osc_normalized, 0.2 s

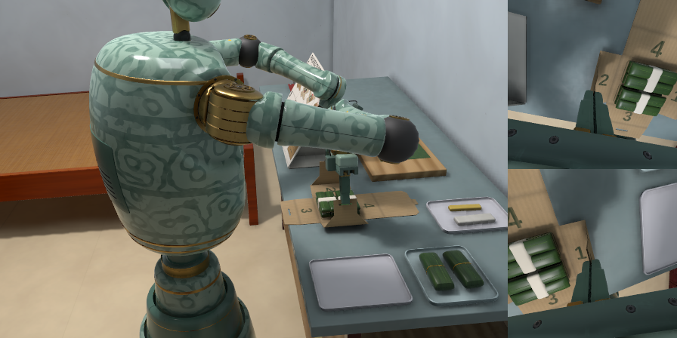R 389 -170 887, -13 -24 -96, -42 -87 27, 1. L 479 18 909, 1 0 -100, -43 -90 0, 1. Base. Camera -337 -1071 1575, 41 79 -46, 87 -49 -6

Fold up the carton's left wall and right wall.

[-0.020, -0.045, 0.015, 0.154, -0.077, -0.003, 1.00, 0.046, 0.097, -0.051, 0.182, -0.096, -0.002, 1.00, 0.000, 0.000, 0.000]
